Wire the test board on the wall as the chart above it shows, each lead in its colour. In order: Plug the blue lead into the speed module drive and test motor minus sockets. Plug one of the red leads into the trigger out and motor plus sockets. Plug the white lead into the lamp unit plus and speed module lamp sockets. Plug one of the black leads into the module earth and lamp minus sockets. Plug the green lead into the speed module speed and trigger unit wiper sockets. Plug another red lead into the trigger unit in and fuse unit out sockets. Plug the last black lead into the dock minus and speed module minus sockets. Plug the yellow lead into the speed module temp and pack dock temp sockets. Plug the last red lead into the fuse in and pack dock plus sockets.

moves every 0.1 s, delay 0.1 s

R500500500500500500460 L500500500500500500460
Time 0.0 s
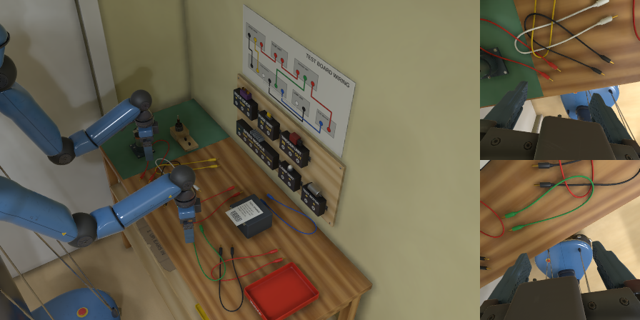C543 R459817508500600500516500401094e389772472 L416817605500600500516500401094e350783568

R503494494500502498460 L504497493500499499460
R507486484501504495460 L510493481501496497460
R511478472501507492460 L517490469501493495500
R514472463501509490460 L523486460501492493500
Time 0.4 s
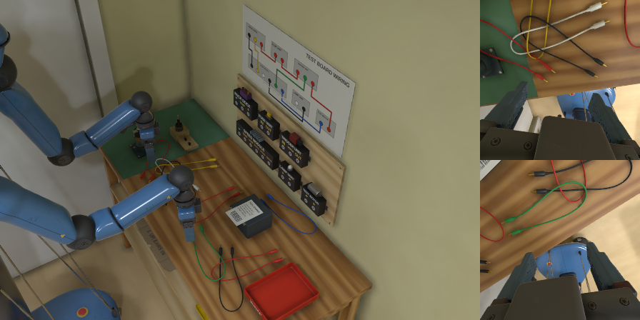C543 R461813504505600500512500401070e388773471 L419815599503600501520500402086e350783567

R516467460501510489460 L525484455502491492460
R517467459500510489474 L526484454502491492460
R518467459500510489500 L526485456502491493472
R517467460499510488500 L526485457502490493500
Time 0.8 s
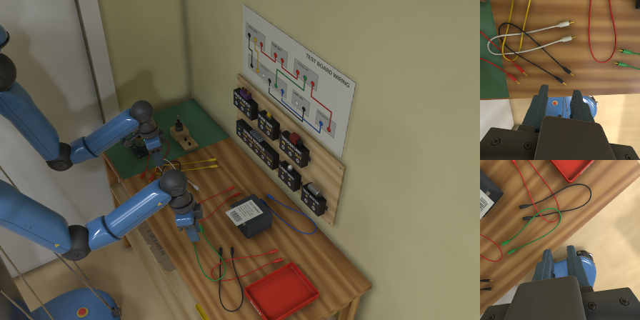C543 R467799486522598499497500400022e386775464 L430808580514599505533500406028e351784561

R517467459498511488500 L526484456503490493500
R517467459498511489500 L526484456503491493500
R517466458498510489500 L526484456503491493500
R516466458497510488500 L525485456504491493500
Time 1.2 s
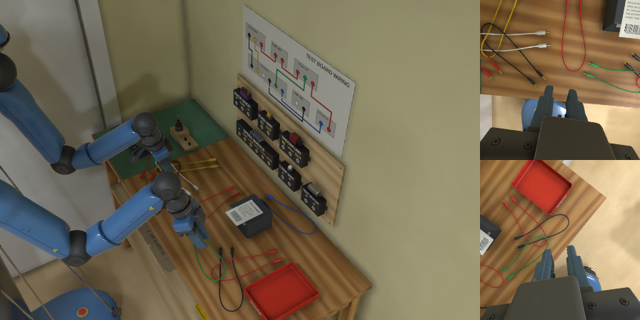C543 R474786470536593494482500402022e388775459 L440802563522597512545501411022e356782555

R517466458497510488500 L525484456504491493500
R516466458497510489500 L525484457504491493500
R516466458496511489500 L525484457504491494500
R516465458495511489500 L525484457504491494500
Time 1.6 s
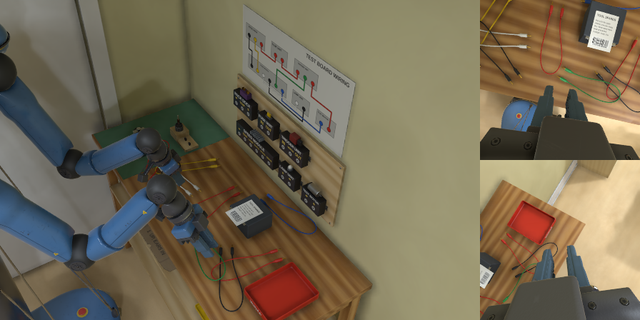C543 R481769449551584482466500406022e392773454 L452795541530593523559501419022e365778547

R514469462496509490500 L525484457505491494500
R511475469496507492500 L524484457505491494500
R507484480497505495500 L524483456505491494500
R503493492 L524483457505491494500
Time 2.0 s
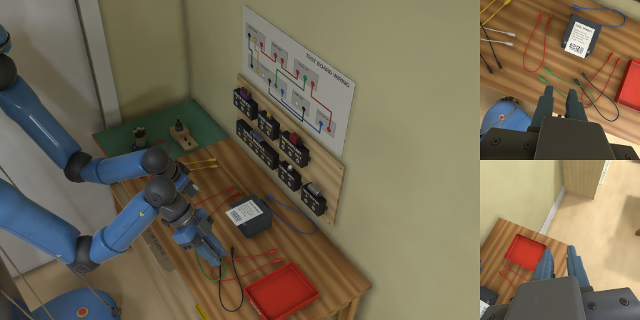C543 R487757434558575470454500411022e397770450 L463788521534588534570501429022e375770534

L521485462505492495500
L517488469504493496500
L511492481502496497500
L504496493
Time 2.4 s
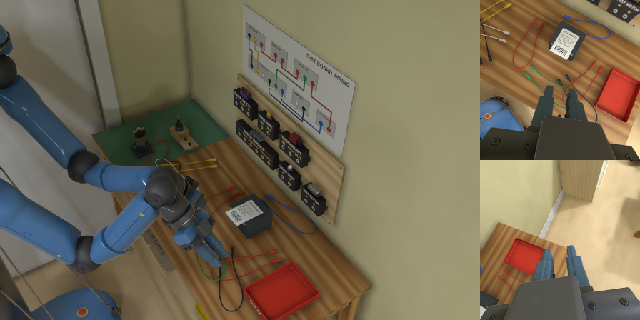C543 R487756433559574469453500412022e397770450 L471782506535582544578500438022e384757521

L500499499500500500500
hold
hold
hold
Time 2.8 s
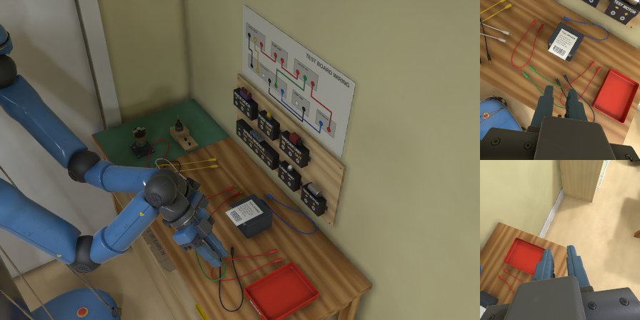C543 R487756433559574469453500412022e397770450 L472781505535582545578500438022e386755519

B500500501
B502500508
B506500519
B511501532
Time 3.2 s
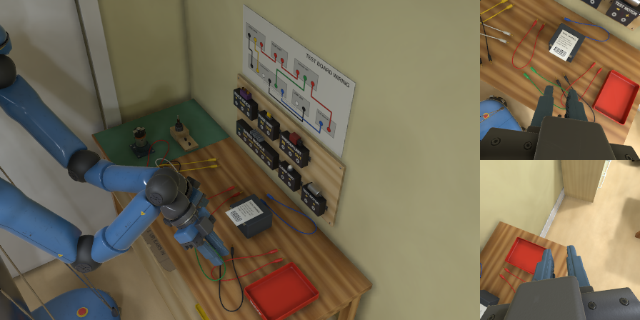C543 R489756435560574470455500411022e398770451 L472781507535582545579500439022e386755520

B514502544
B517502554
B519502562
B522503569
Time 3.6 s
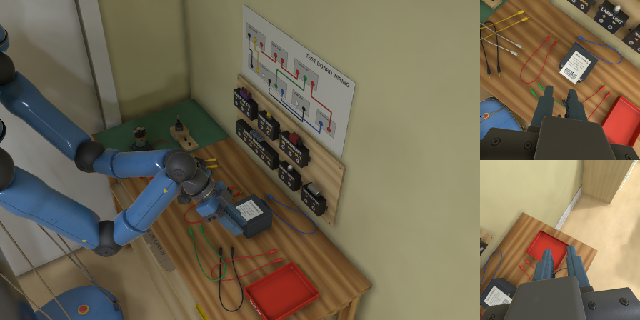C543 R503756463563575479468500405022e409770463 L475781531528582550587500451022e388755530

B523503573
B523503574
B522503574
B521503571
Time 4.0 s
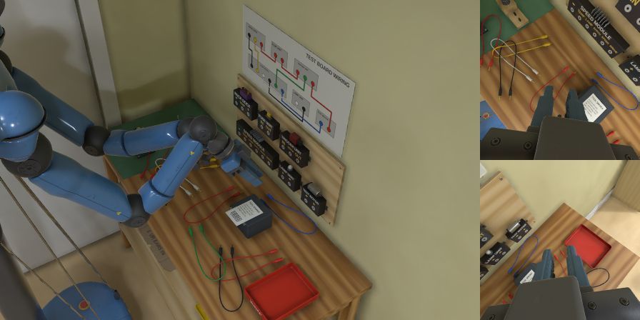C543 R515756503566575491487500401022e424770488 L475782565517582554595500469022e389755548

B520503566
B518502559
B515502550
B512501539
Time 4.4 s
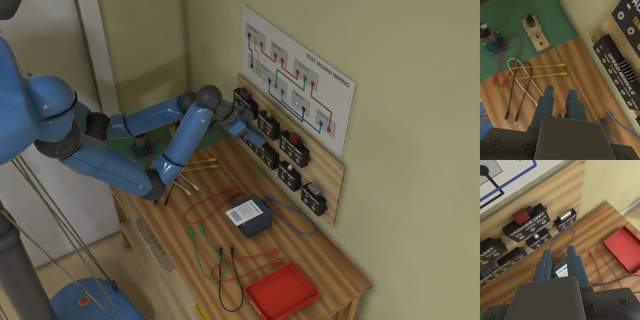C543 R518756551566575506509499400022e433770513 L465782602505582556600500491022e386755565

B509501527
B505500514
hold
hold
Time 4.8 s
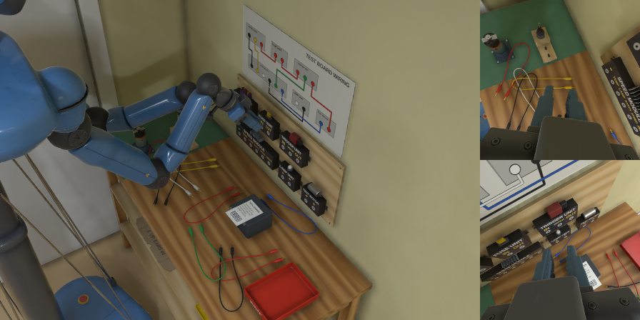C543 R517756566566575510516499401022e435770525 L461782613501582557600500498022e384755572

hold
hold
hold
hold
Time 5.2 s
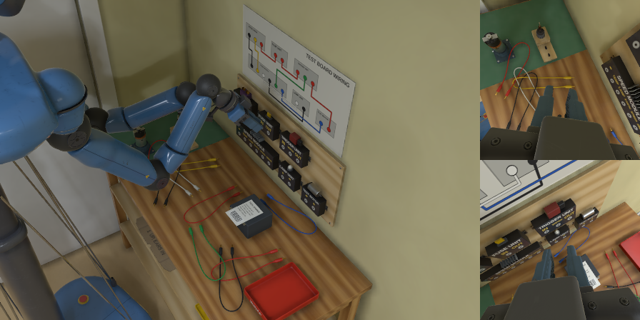C543 R517756564566574511516500401022e435770524 L461781612501582557600500498022e384755572

R500501501 L500501501
R500505499e500505500 L500505499e500505500
R500510499e500511500 L500510499e500511500
R500515499e501517501 L500515499e500517500
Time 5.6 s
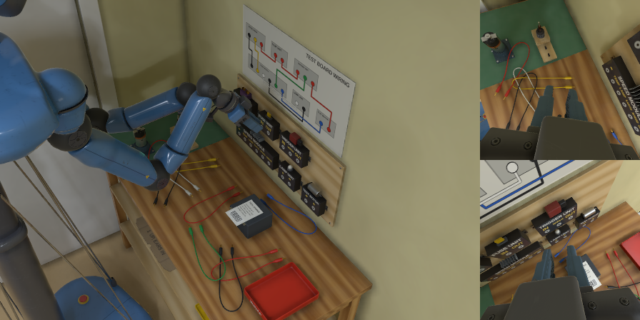C543 R517758565566574511516500401022e435771524 L461783613501582557600500498022e384756572

R500520500e500520500 L500520500e500521500
R500525501e498523499 L500525500e499522500
R500525501e498523498 L500525501e499522500
R499523500e498522499 L500524500e499522500
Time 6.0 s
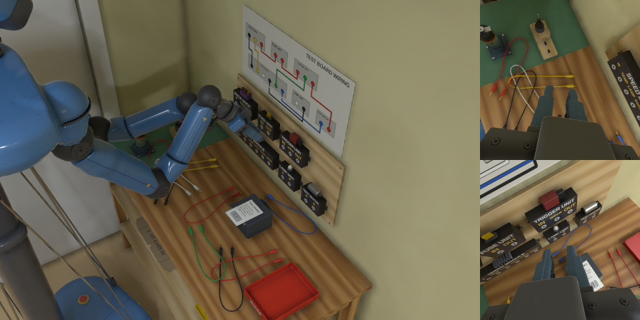C543 R517766565566575511516500401022e434779524 L461792613501582557600500498022e383765572

R499521499e499521499 L499521500e499521500
R500519499e500520500 L499518499e500520500
R500519500e500520500 L500519500e500520500
R500518500e501520501 L500519500e500520500
